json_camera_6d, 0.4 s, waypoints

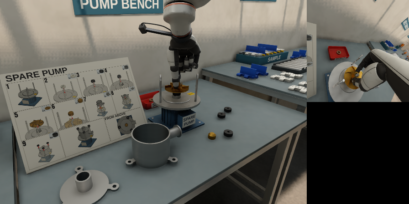R 91 -78 780, 2 91 41, 26 -40 88, 9, tips 22 46 176, 22 89 178, 9 64 89, -14 60 80, -31 59 73. Base. Camera 426, -1 -91 -41
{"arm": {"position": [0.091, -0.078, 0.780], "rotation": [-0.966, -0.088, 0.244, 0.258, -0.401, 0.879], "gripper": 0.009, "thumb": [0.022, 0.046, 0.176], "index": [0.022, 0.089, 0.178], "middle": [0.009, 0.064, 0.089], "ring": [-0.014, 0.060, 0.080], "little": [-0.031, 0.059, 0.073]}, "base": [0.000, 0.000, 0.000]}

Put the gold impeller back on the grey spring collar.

{"arm": {"position": [0.091, -0.078, 0.780], "rotation": [-0.968, -0.078, 0.240, 0.251, -0.401, 0.881], "gripper": 0.014, "thumb": [0.021, 0.042, 0.176], "index": [0.022, 0.093, 0.178], "middle": [0.009, 0.063, 0.089], "ring": [-0.014, 0.060, 0.080], "little": [-0.030, 0.059, 0.073]}, "base": [0.000, 0.000, 0.000]}
